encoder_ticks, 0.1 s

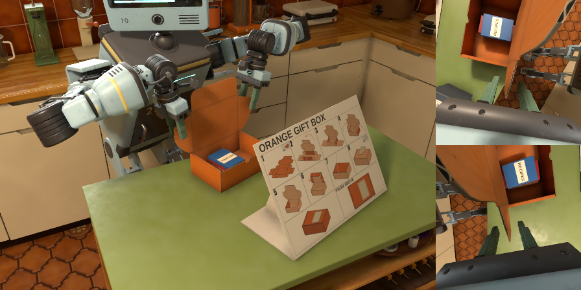R joints 129 47 -75 125 111 -94 -8, 380 -150 167, 0 18 -98, 100 0 0, 41. L joints 141 50 -89 126 -64 80 -12, 379 140 168, 0 -28 -96, -100 -1 1, 40. Torso joints 384. Base. Camera 1282 -754 762, -66 55 -51, 65 76 -2
3516,2583,1198,3475,3313,980,1958,41,3648,2621,1037,3485,1319,2961,1907,40,384,0,0,2048

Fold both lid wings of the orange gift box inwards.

3516,2583,1198,3475,3313,980,1958,1,3648,2621,1037,3485,1319,2961,1906,0,384,0,0,2048
